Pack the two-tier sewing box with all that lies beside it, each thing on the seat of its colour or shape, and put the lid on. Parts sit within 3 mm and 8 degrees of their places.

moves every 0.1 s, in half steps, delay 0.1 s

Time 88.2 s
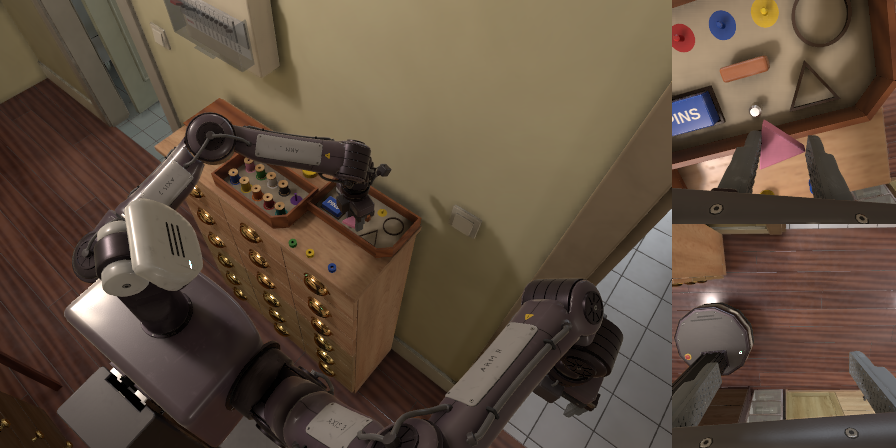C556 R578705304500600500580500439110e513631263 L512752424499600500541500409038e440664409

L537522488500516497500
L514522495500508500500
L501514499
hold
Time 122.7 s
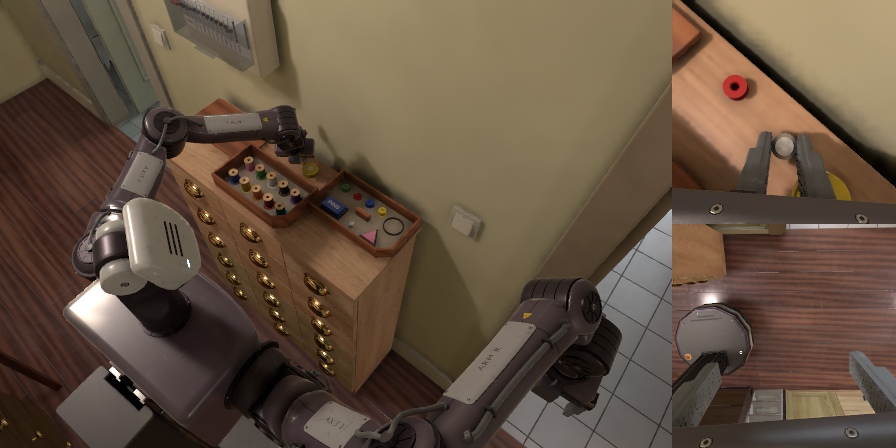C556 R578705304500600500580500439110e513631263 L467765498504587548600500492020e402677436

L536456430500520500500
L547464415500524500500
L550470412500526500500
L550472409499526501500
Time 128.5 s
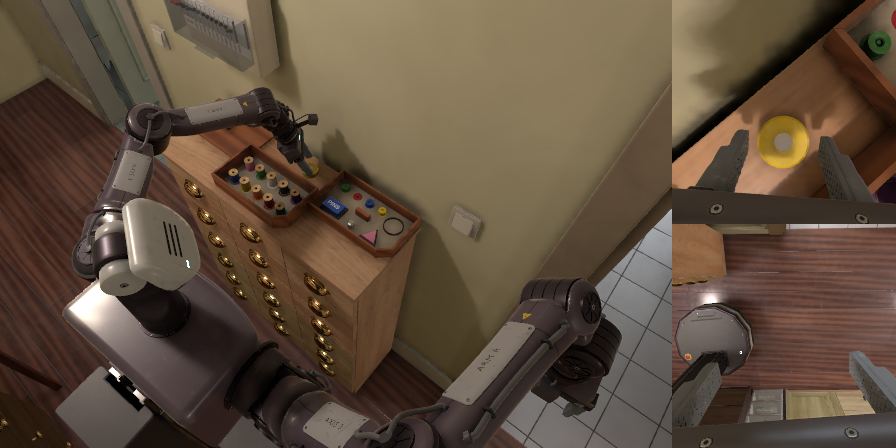C556 R578705304500600500580500439110e513631263 L476763486537593502505500400059e393676437

L499522499
L497524500
L497518500
L496510498
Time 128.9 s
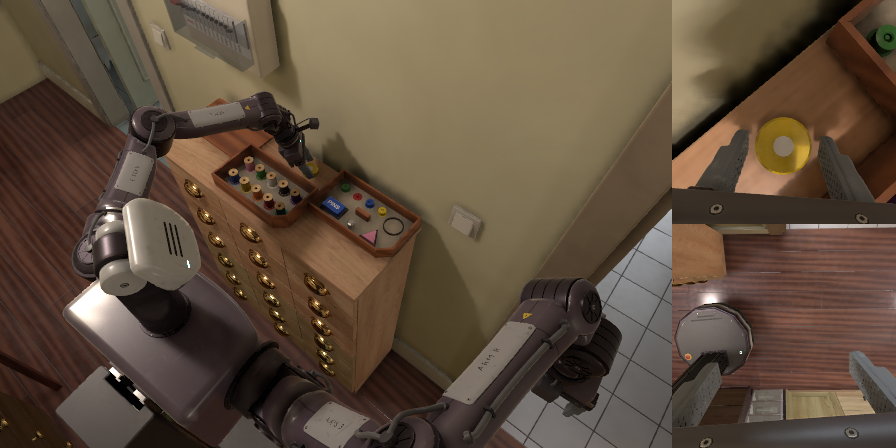C556 R578705304500600500580500439110e513631263 L476768487537593502505500400059e395678437

hold
hold
L497498497500500500485
hold
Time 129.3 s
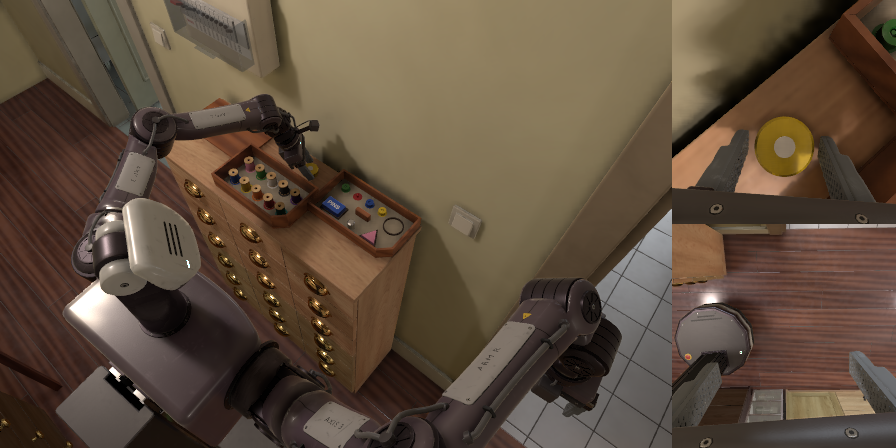C556 R578705304500600500580500439110e513631263 L476769486537593502505500400059e394679437

hold
hold
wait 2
L497496500
L500484497
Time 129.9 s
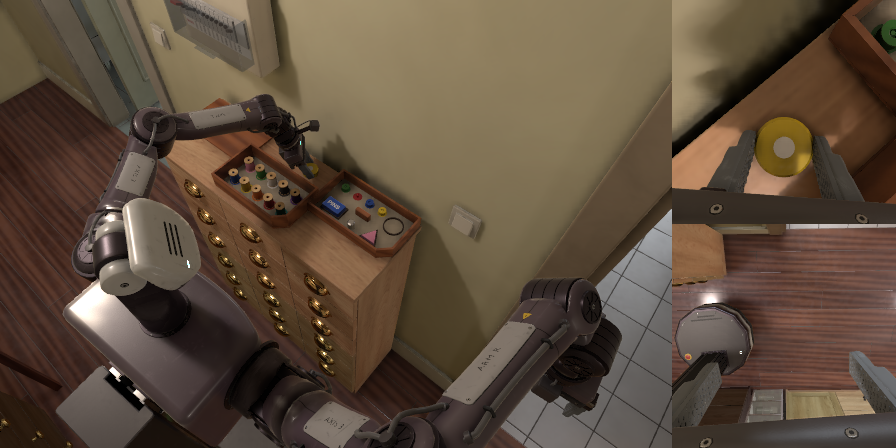C556 R578705304500600500580500439110e513631263 L476769486537593502505500400048e395678437

L505468490
L520450477500498500500
L536436462500496500500
L546442453500496500500
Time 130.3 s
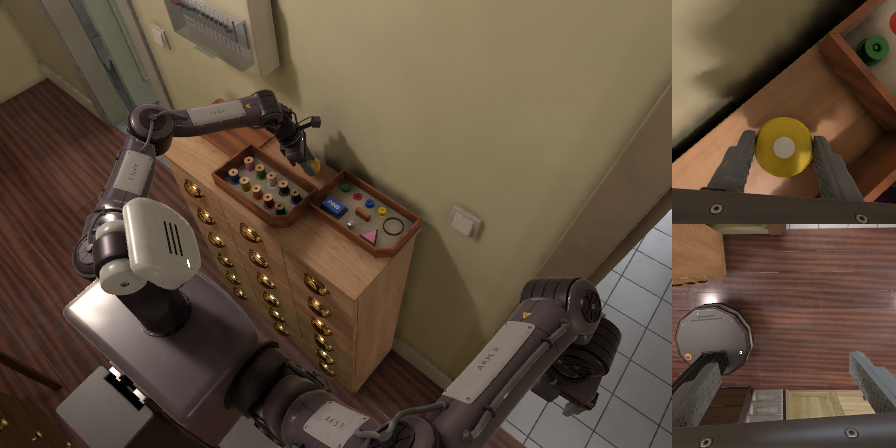C556 R578705304500600500580500439110e513631263 L479760483537593502507500400048e395673436

L551458449
L560478441500496500500
L566494436
L570502432500496500500
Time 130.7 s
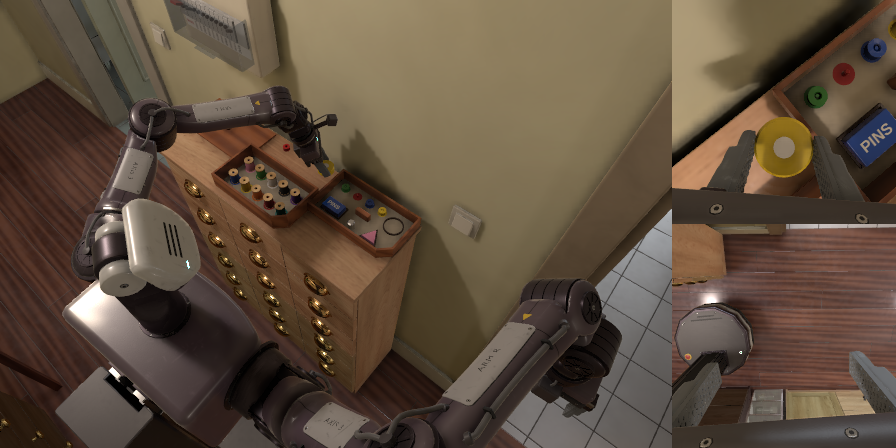C556 R578705304500600500580500439110e513631263 L490753473537593503509500400048e399671435

L572504430500494500500
L572504430501494499500
L572504430500496497500
L570506432499496499500
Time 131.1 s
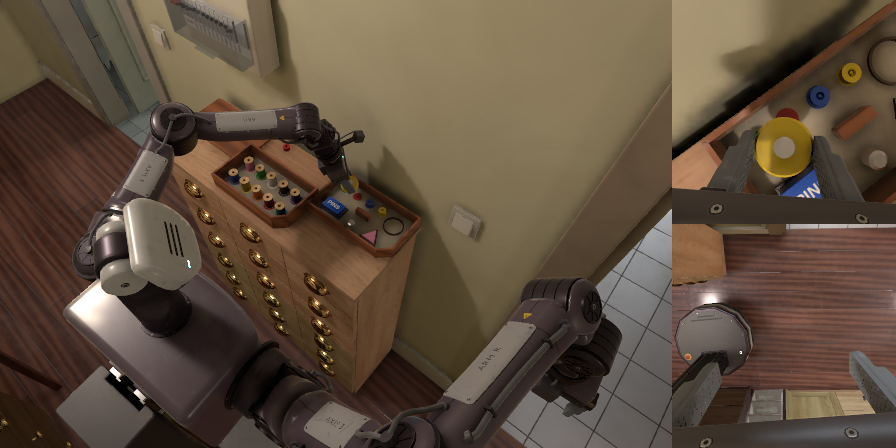C556 R578705304500600500580500439110e513631263 L509754456537593505513500401048e414672431

L570506432500496500500
L570506432501496499500
L567508434501494499500
L555518445
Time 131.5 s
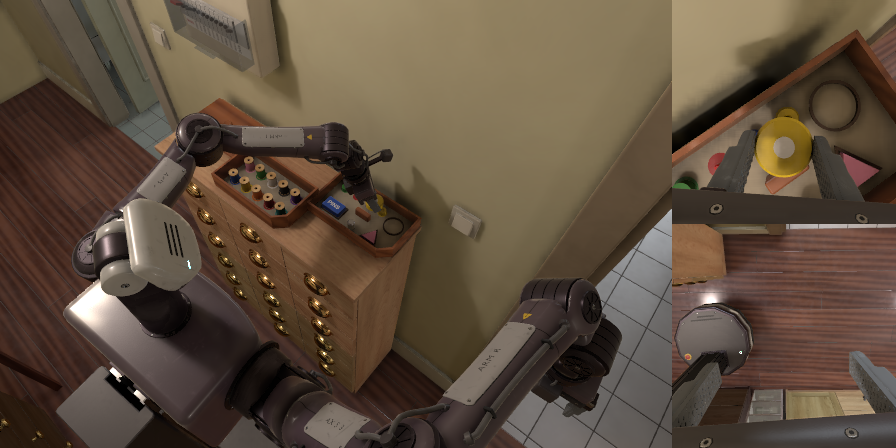C556 R578705304500600500580500439110e513631263 L524756442537593506516500401048e425674425

L542530457500498500500
L523530474499498499500
L508522488
hold
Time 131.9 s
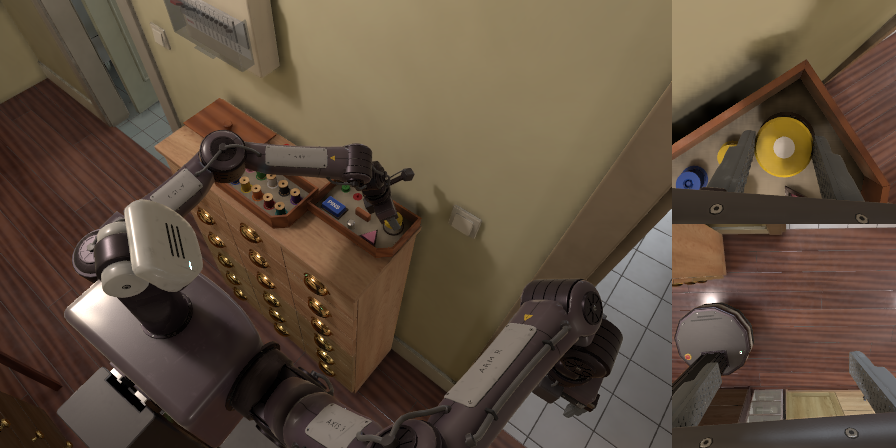C556 R578705304500600500580500439110e513631263 L535761433536593507518500402048e436679418

L496502498
hold
hold
hold
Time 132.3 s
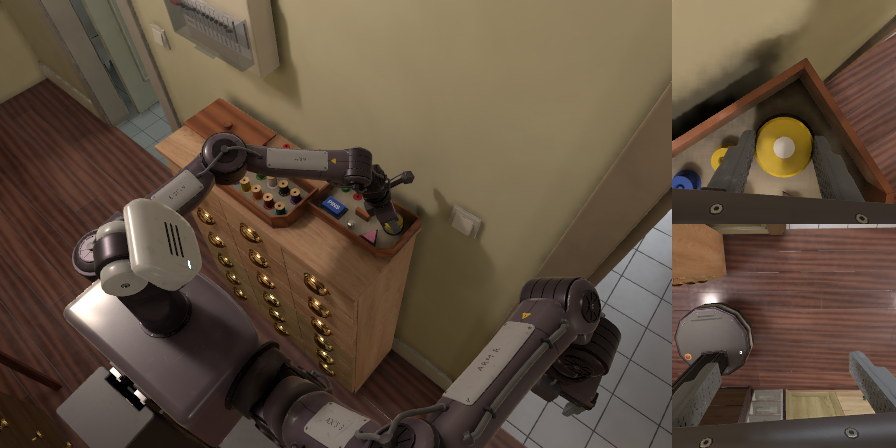C556 R578705304500600500580500439110e513631263 L535763432537593507519500402048e436680418

hold
L496502498
L496506498
L494508500
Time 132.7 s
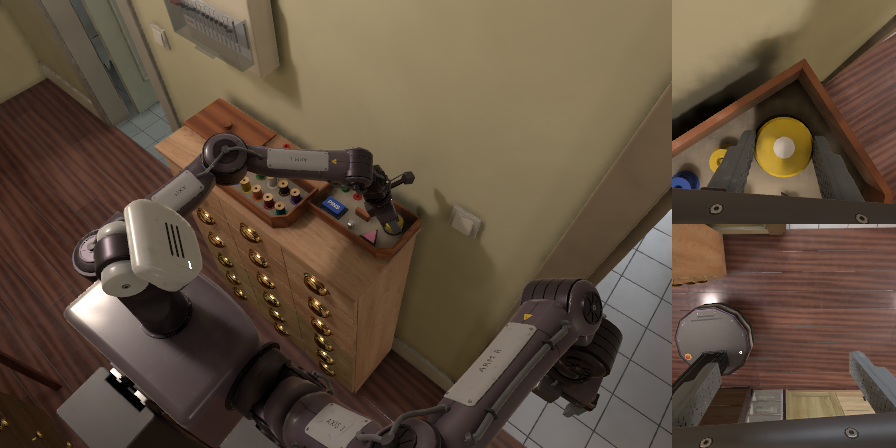C556 R578705304500600500580500439110e513631263 L535763432537593507519500402048e436680418

L494508500
L496506498
L497504500500500500510
hold
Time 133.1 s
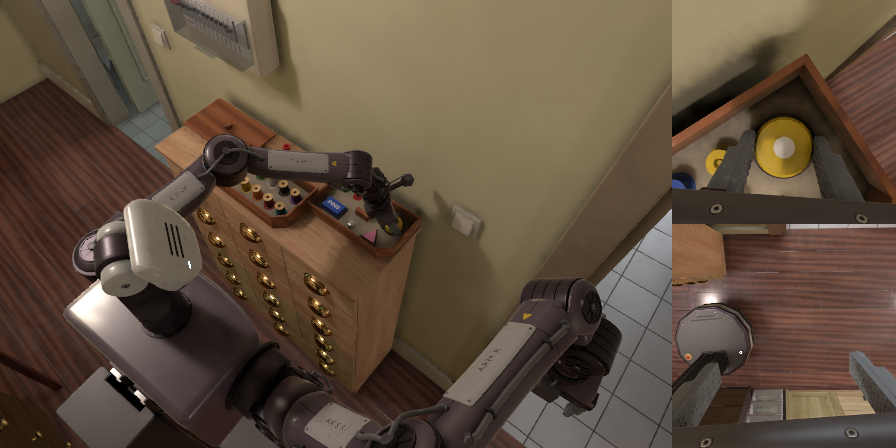C556 R578705304500600500580500439110e513631263 L535765432537593507519500402048e436681418

hold
hold
hold
hold
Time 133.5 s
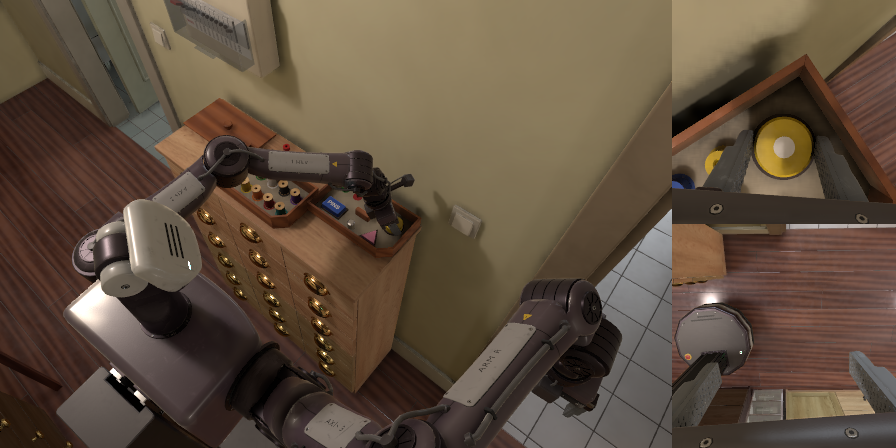C556 R578705304500600500580500439110e513631263 L535766432537593507519500402058e437682418

L496498498
hold
hold
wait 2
L493482501
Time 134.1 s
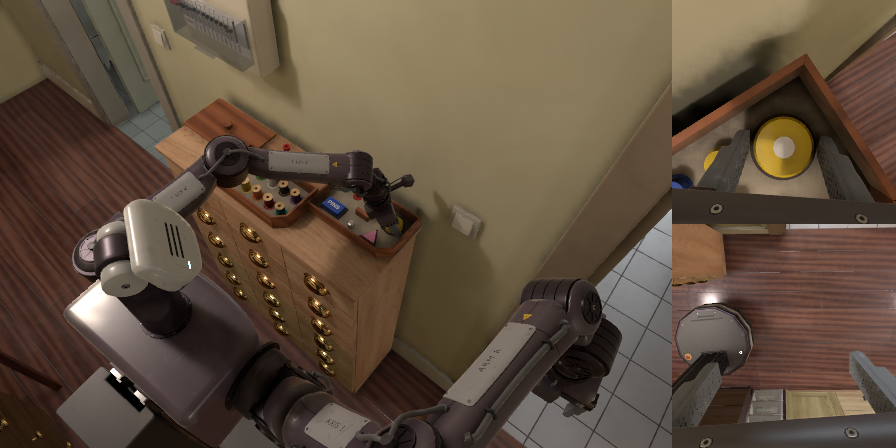C556 R578705304500600500580500439110e513631263 L535766432537593507519500402058e437682418

L488468505500498500500
L475460520501494499500
L457462539501490499473
L437472559500486497500
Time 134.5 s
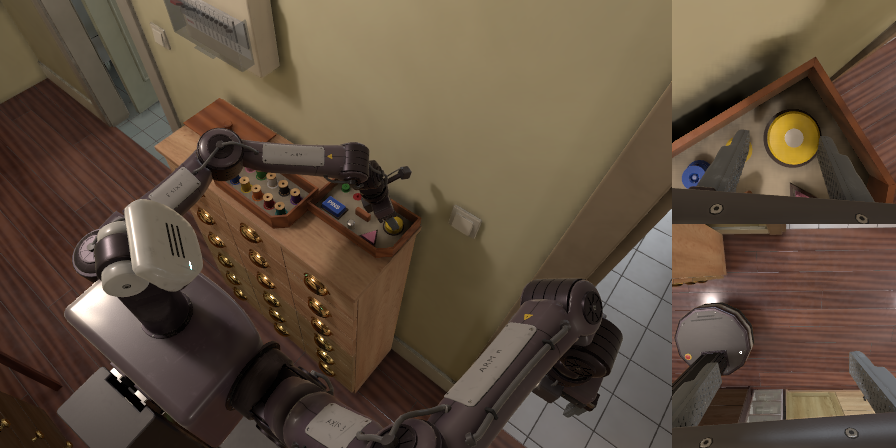C556 R578705304500600500580500439110e513631263 L530758437537593509523500403058e431677422

L427486568500484497500e440486538
L424490574500484497500e439488534
L424490574500482497500
L422492572503482497500
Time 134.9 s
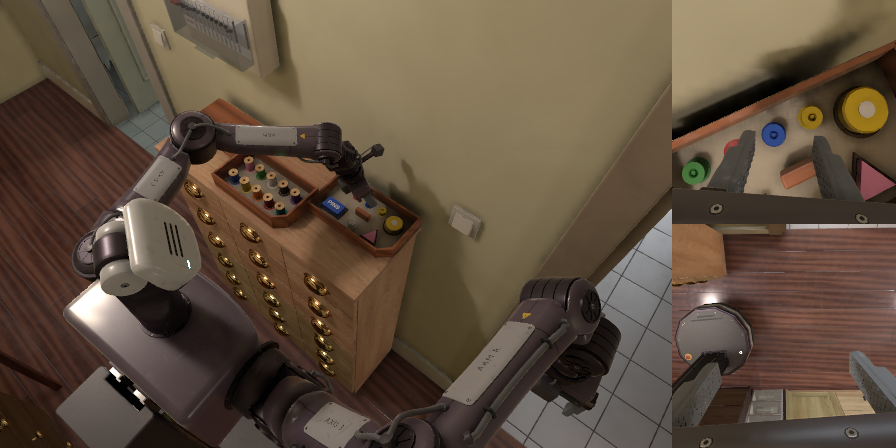C556 R578705304500600500580500439110e513631263 L516756451538592513534500406041e420674429

L424490574503482497500
L422492572500482497500
L422496572500482497500
L422498575501484499500
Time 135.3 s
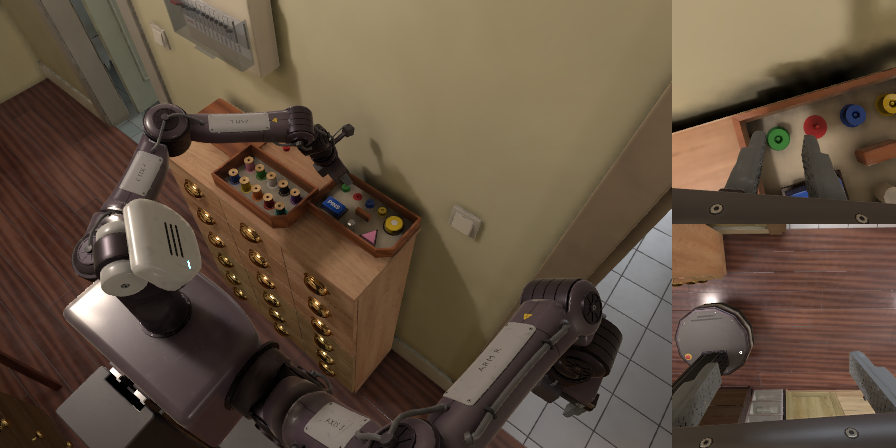C556 R578705304500600500580500439110e513631263 L500754468537591520547500412031e405674434

L424498574503484497500
L424504574502482496500
L425514572502482496500e464506505
L424520571501482499500e471512504
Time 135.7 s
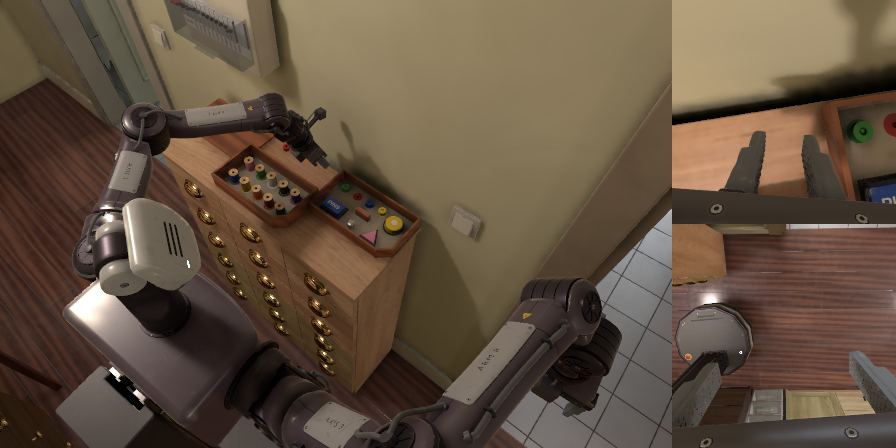C556 R578705304500600500580500439110e513631263 L483755485537589526558500419031e392675437

L425522570503484497500e474516504
L424524571503484497500
L427522571503484497500
L431522564501484499500
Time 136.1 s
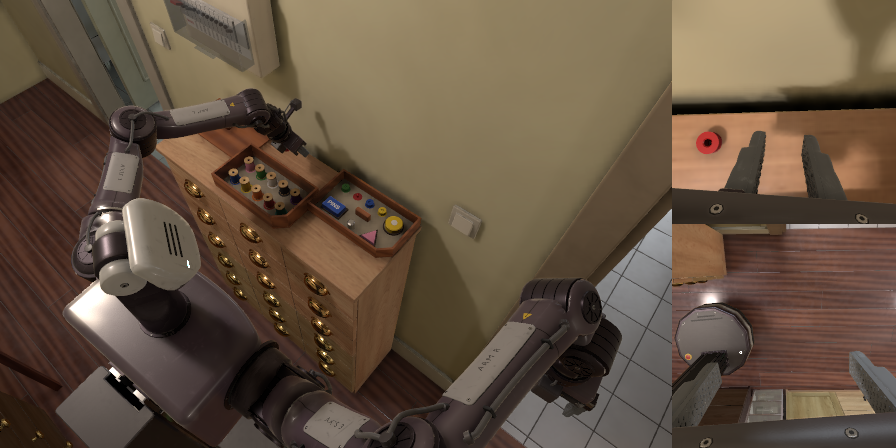C556 R578705304500600500580500439110e513631263 L465761503534588532569500428031e383679437

L442518555501486499500
L458512537501490499500
L476506521501494499500
L487502509
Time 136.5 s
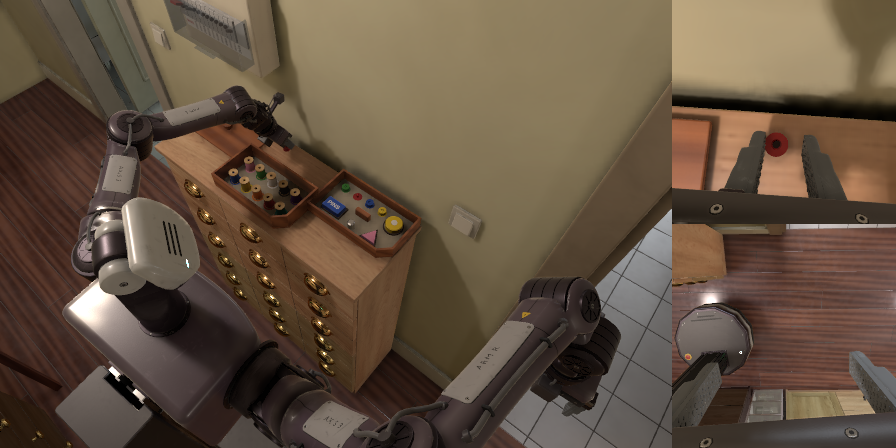C556 R578705304500600500580500439110e513631263 L456765512532588535574500433031e381681438

hold
hold
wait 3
L502498496
hold
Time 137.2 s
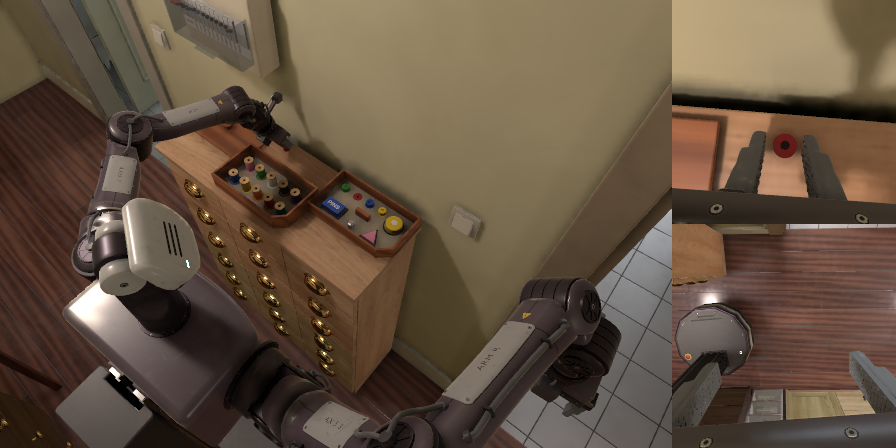C556 R578705304500600500580500439110e513631263 L456765513532588536575500433031e381682438

hold
hold
L496508498
L496518498
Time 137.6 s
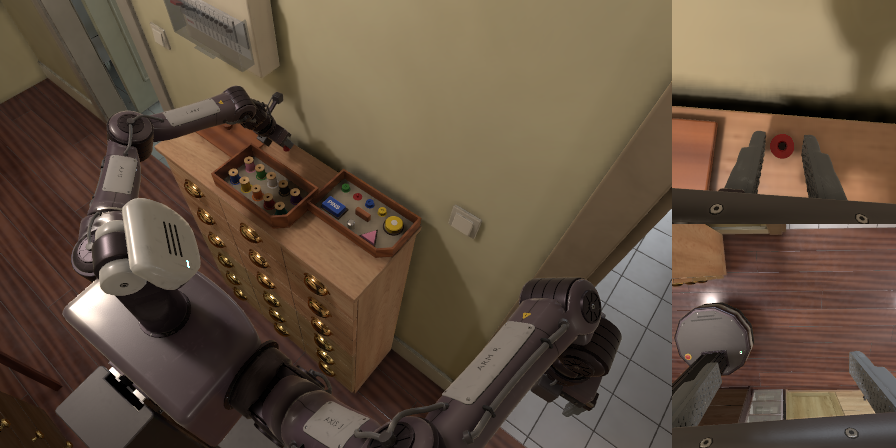C556 R578705304500600500580500439110e513631263 L456765512532588536575500433031e381682438

L497520500
L499516499
L497510497
hold
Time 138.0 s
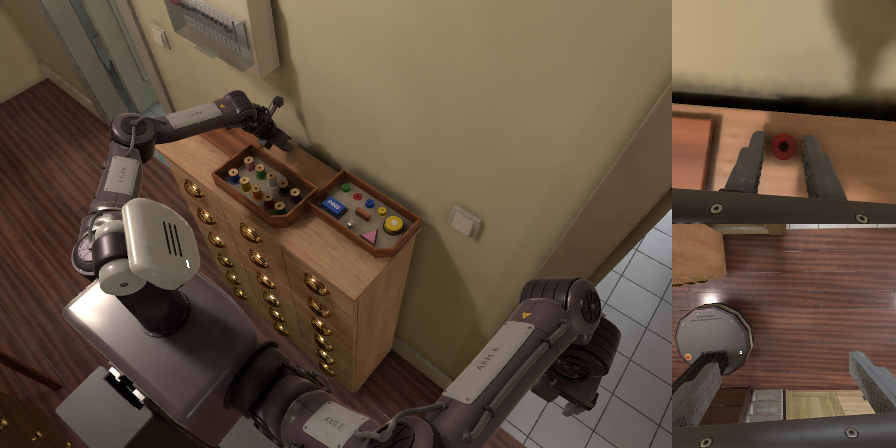C556 R578705304500600500580500439110e513631263 L456769512532588536575500433031e382684438

hold
L499498499500500500487
hold
hold
hold
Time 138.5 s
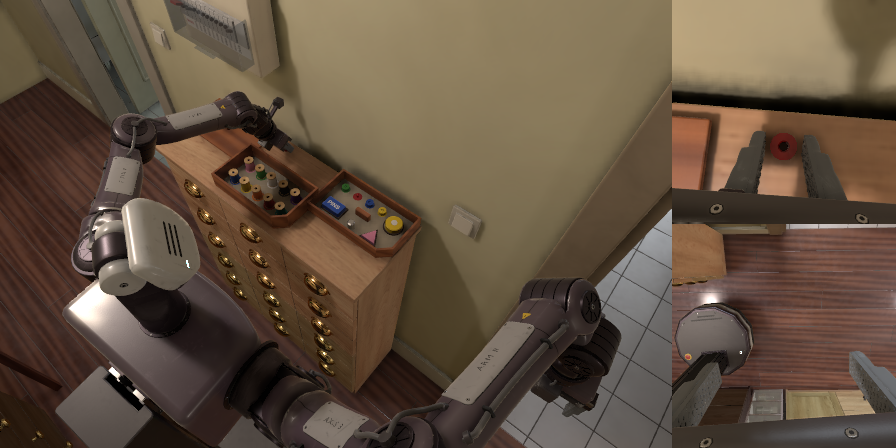C556 R578705304500600500580500439110e513631263 L456769512532588536575500433028e382684438

hold
hold
L497496497501500499496
L499482496
L506468492500498500500
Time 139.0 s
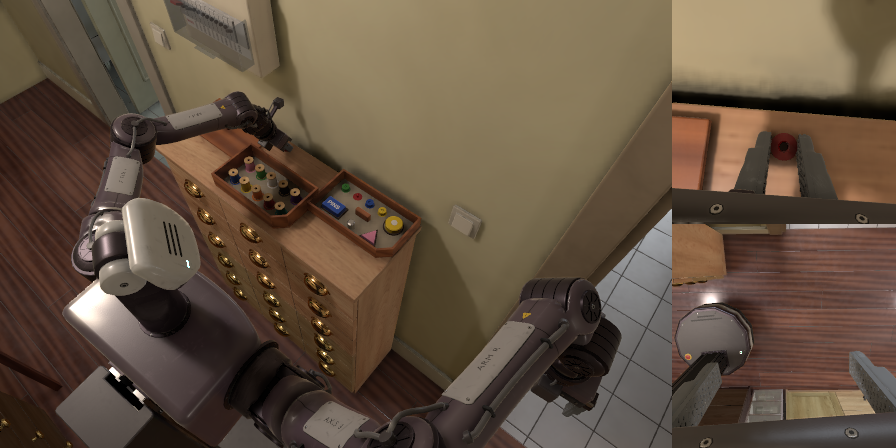C556 R578705304500600500580500439110e513631263 L456769512532588536575500433022e381683438

L523462474500494500500
L544464453500490500500
L560468438500486500500
L572476430499486501500
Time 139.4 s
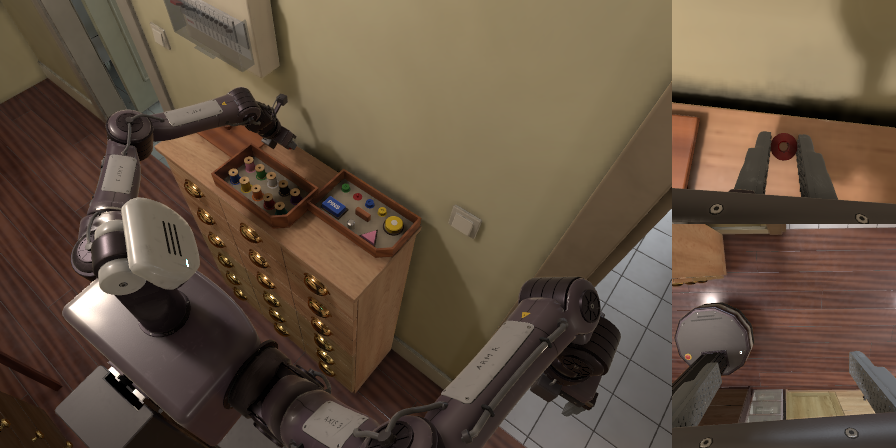C556 R577704304500600500580500439110e513631263 L462762507531587538577500437022e382680438

L573480429499486501500e558482496
L573480429500484500500e564482494
L572480427500484500500e568494492
L572480427500484500500e574496487
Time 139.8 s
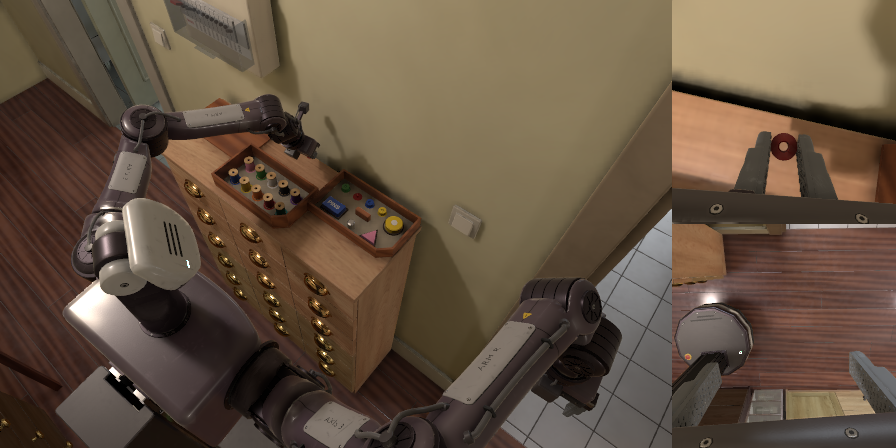C556 R578705304500600500580500439110e513631263 L478757492526588540584500446022e392677437

L572484427500484500500
L570490429500486500500
L570502429500486500500
L569512430500486500500
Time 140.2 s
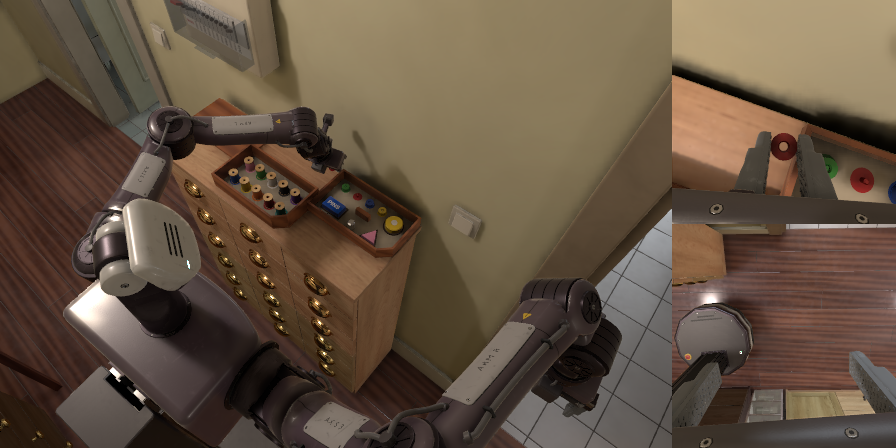C556 R578705304500600500580500439110e513631263 L497754474520588544591500458022e413677432

L560522438500486500500
L548530449500488500500
L527530467
L511524485501498499500
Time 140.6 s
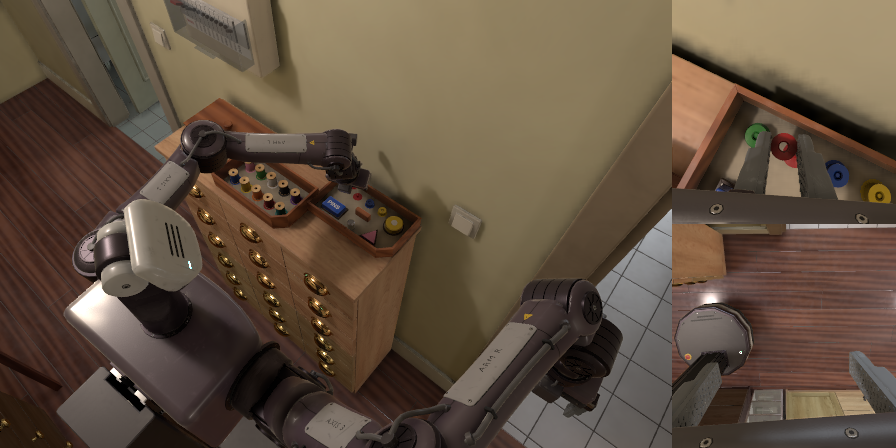C556 R578705304500600500580500439110e513631263 L509759462516588545594501466022e426680426

L500512497
hold
L494498500499500499500
hold
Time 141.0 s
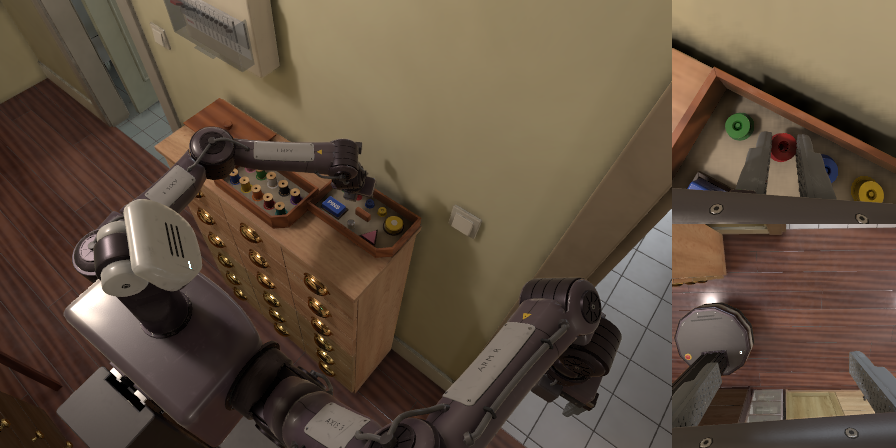C556 R578704304500600500580500439110e513631263 L511762460516587546594500467020e428682425

hold
L497502497
L496508498
L494516500
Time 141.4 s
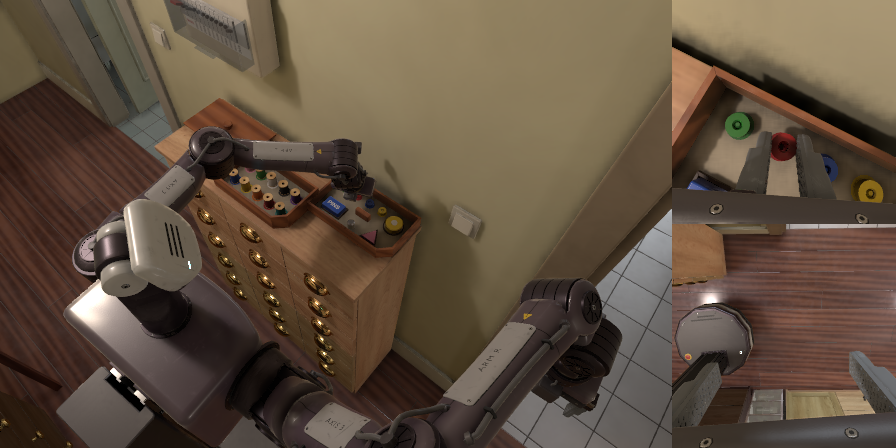C556 R578705304500600500580500439110e513631263 L511763460516588545594500467020e428682425

L494520500500500500511
L496520498
hold
hold
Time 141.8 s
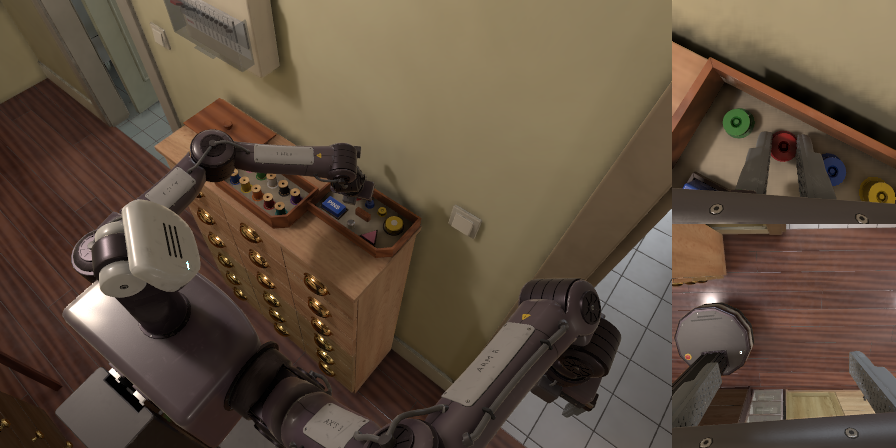C556 R578705304500600500580500439110e513631263 L511766460516588545595500467020e429684425

hold
hold
hold
hold
